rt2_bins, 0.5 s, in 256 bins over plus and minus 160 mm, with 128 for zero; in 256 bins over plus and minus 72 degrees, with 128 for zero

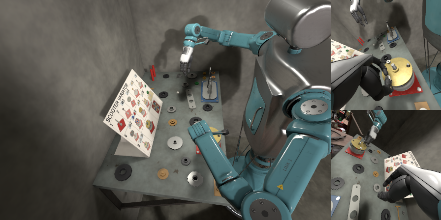R 459 -241 223, 0 0 -100, 42 91 0, 10, tips 15 29 125, 15 65 126, 6 43 74. L 353 134 101, -22 -6 -97, -35 94 2, 3, tips 18 -33 107, 22 -58 109, 6 -45 63. Base. Camera 373 621 757, 20 -70 -69, -98 -17 -12

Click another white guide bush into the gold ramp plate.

0 128 128 128 128 128 128 229 128 128 128 128 128 128 128 128 128 128 128 118 127 132 128 255 129 128 128 128 128 128 128 128 128 128 128 128
